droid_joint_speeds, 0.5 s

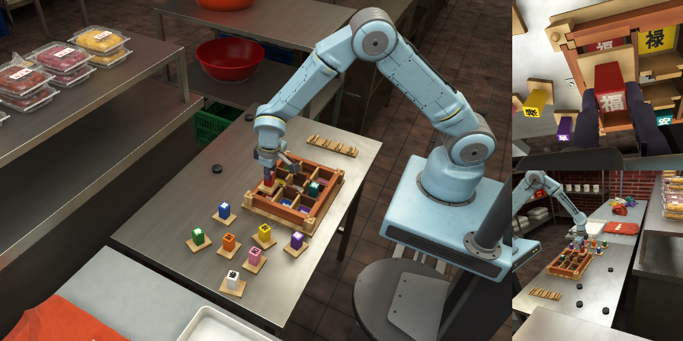R joints -24 44 3 102 -14 40 19, 530 227 125, 0 0 -100, -1 -100 0, 25. Torso joints 503. Camera 142 1046 938, 35 -67 -66, -88 -48 3

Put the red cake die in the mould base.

[-0.01, 0.17, -0.01, 0.00, 0.04, -0.19, 0.06, 0.79, 0.000]
